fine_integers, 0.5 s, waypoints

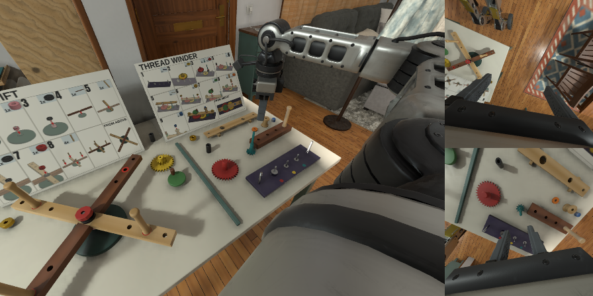R 361 -491 186, 0 0 -100, 54 -84 0, 36. L 340 405 546, 0 0 -100, 0 100 0, 110. Base. Head -45 44. Camera 98 -58 504, 51 -51 -69, -71 -71 0
36139,-49108,18580,-30129,-8799,55,3606,34000,40538,54618,-29,31402,-9,11000,0,0,0,-7842,7622

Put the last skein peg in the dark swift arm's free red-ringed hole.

36654,-69527,15674,-30304,-8269,12,3606,34000,40539,54619,-29,31405,0,11000,-2,3,1,-7813,7616
